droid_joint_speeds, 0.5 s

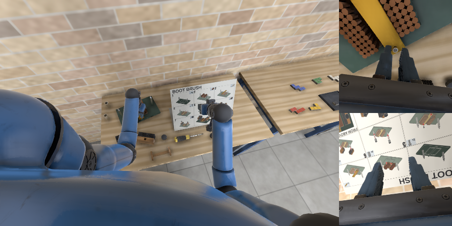R joints -20 5 121 0 -86 0, 541 -47 254, 60 22 -77, -34 94 0, 48. L joints 18 10 87 0 -98 165, 481 346 62, 0 0 -100, 5 -100 0, 18. Torso joints 815. Base. Head 17 59. Camera 95 19 875, 49 15 -86, 29 -96 0

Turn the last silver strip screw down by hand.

[0.00, 0.00, 0.00, 0.00, 0.00, 0.00, 0.48, 0.00, 0.01, -0.09, 0.00, 0.08, 0.00, 0.97, 0.000, 0.000, 0.000, 0.000, 0.00, 0.00]
